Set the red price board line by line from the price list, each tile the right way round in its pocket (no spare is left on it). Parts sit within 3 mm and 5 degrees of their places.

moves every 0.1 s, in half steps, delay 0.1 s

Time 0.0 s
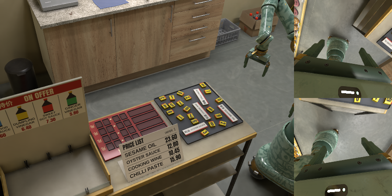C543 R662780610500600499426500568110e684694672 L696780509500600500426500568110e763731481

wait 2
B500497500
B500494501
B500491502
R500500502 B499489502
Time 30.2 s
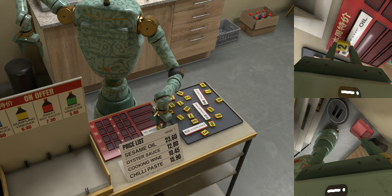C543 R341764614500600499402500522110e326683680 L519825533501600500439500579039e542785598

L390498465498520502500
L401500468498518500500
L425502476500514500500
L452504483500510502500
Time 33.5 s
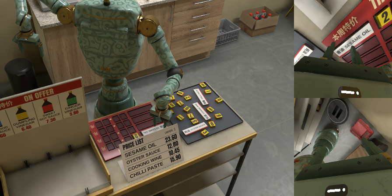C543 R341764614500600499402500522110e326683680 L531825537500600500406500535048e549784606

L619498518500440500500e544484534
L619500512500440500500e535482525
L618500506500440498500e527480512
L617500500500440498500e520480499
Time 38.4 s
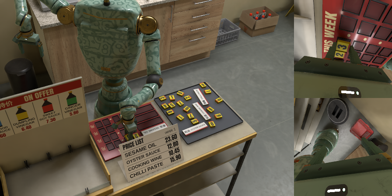C543 R341764614500600499402500522110e326683680 L482828519500600500454500589039e516783582

hold
hold
hold
L502504502
L502510502
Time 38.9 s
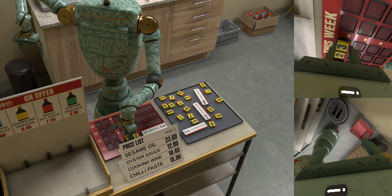C543 R341764614500600499402500522110e326683680 L482829519500600500454500589039e516783583

L502514500
L502514500
L500510502
L500508502500500500510
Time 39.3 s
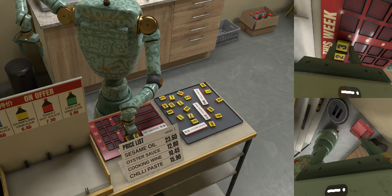C543 R341764614500600499402500522110e326683680 L482832519500600500454500589039e517783583

L500504500500500500505
hold
hold
L500496500
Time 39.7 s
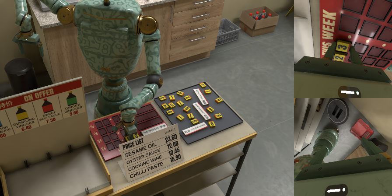C543 R341764614500600499402500522110e326683680 L482832519500600500454500589044e516783583

L500482500
L504468503
L520466517500494500500
L540472536500486500494
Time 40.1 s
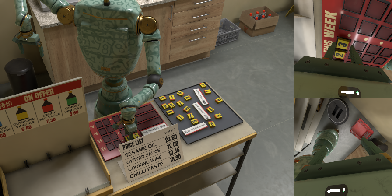C543 R341765614500600499402500522110e326683680 L485826522500600499451501587044e518784584

L563482557500478500500
L581494572500472500500
L592500583502468500500e588518577
L597500588502466500500e591508585
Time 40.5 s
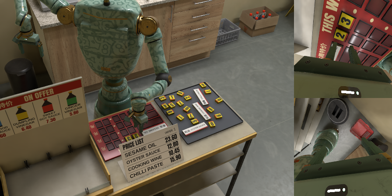C543 R341765614500600499402500522110e326683680 L500825535500600499436501577038e534788597

L597500590502464500500e592496591
L596500592502464500500e590486595
L596502594502466500500e581480602
L596502594502466500500e568476610
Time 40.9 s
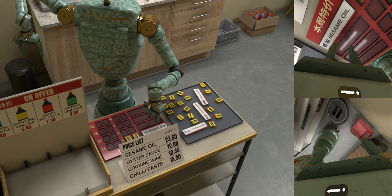C543 R341765614500600499402500522110e326683680 L521825554500600499418500558038e553786618

L594500594502464500500e551476616
L592500595502464498500e534476618
L592500595502464498500e516478621
L594500598502464500500e495482623
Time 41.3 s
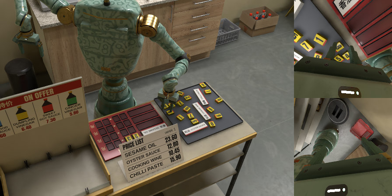C543 R341764614500600499402500522110e326683680 L541825574500600499406500535038e560781643

L594502598500466498500e480484618
L593502600500466498500e471482609
L591500599502464498500e465482596
L591500599502464498500e458484583
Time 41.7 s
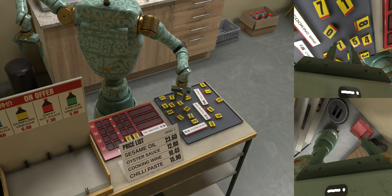C543 R341764614500600499402500522110e326683680 L560825595500600499400500509038e554778667

L591502601502464498500e458484573
L589502603500464500500e461482563
L587502603500464500500e465484552
L587502603502464498500e471488538
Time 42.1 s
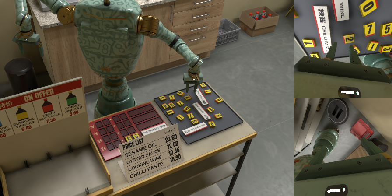C543 R341764614500600499402500522110e326683680 L579825616499600499401499483038e546774681

L583506600502466498500e476492527
L574512593500470498500e481494520
L559514573500476498500e488498511
L541512552500482498500e494502503
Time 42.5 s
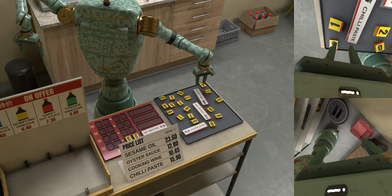C543 R341764614500600499402500522110e326683680 L595827635500600499407500462038e542773685

L522508529502490500500e496502499
Le498500500
hold
hold
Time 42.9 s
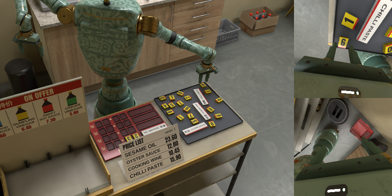C543 R341764614500600499402500522110e326683680 L598828639500600500409500458038e542773685

L500516500
L502530500500498500500
L502530498
L500524500500500498462
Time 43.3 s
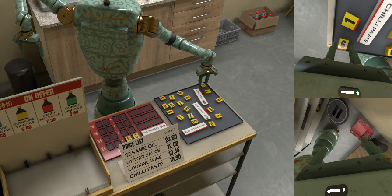C543 R341764614500600499402500522110e326683680 L598833638500600500410500457036e541776683

L498514500
L500506502500500500500
hold
L500504502
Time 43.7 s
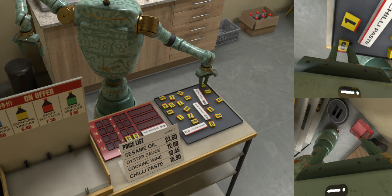C543 R341765614500600499402500522110e326683680 L598833638500600500409500458029e541776683

L500486502
L496468497
L482460481e509486509
L467462461e507490505
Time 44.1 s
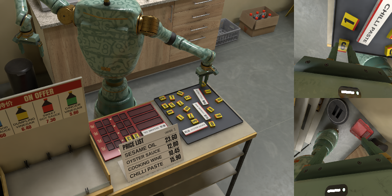C543 R341764614500600499402500522110e326683680 L596828637500600500409500458029e542774685

L446476436e510496497
L428490418e514502488
L418498408e517510478
L412498403e525512467
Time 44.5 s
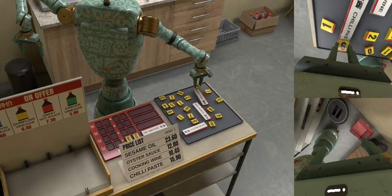C543 R341764614500600499402500522110e326683680 L582825621501600500409501458029e544774682

L410500403500498502500e530516456
L409500401e538516445
L409500401e541516433
L408500403e543516421
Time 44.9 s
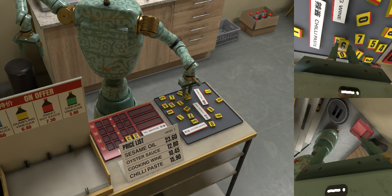C543 R341764614500600499402500522110e326683680 L562825600500600500410501457029e552777670

L408498403498498500500e541516407
L406498402e537516394
L406498404e526516384
L406500406e513516377
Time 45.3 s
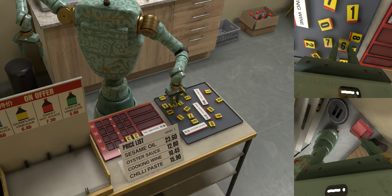C543 R341764614500600499402500522110e326683680 L542825579501600500410501456029e560781648

L406498406e495518374
L404498404500498502500e477520374
L404498404e456522379
L404498406e439522387
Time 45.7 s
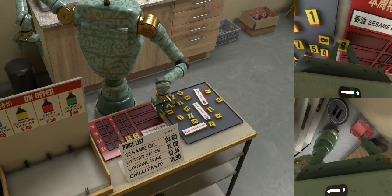C543 R341764614500600499402500522110e326683680 L522825559501600501411501455029e556785621

L402498408498500502500e426520395
L402498408e412516403
L401498410498498502500e403510410
L399498410e397502415
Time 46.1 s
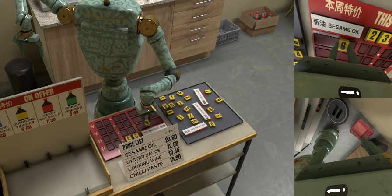C543 R341764614500600499402500522110e326683680 L501825540500600501411501454029e538788599

L397498409e392490421
L397498411
L404498418
L413498428
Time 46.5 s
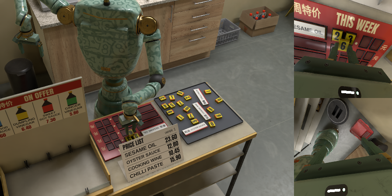C543 R341764614500600499402500522110e326683680 L479825521500600501411501454029e515783582

L433500444
L455504462
L478510481
L493514495
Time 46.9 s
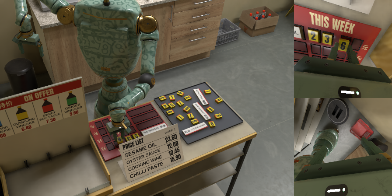C543 R341765614500600499402500522110e326683680 L469826512500600500411500454029e505776575

L500514500
L502510500500498500500
hold
hold
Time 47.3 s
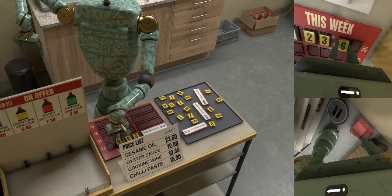C543 R341764614500600499402500522110e326683680 L469828512500600500411500454029e504777576

hold
L498504500500502500500
L498508500
L498512500
L500512500
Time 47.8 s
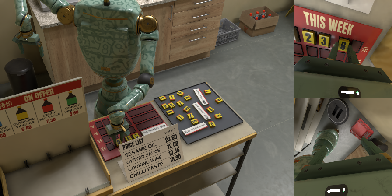C543 R341765614500600499402500522110e326683680 L469830512500600500411500454029e504777575

L500510500
L500506500500500500510
L500504502500500500505
L500500500
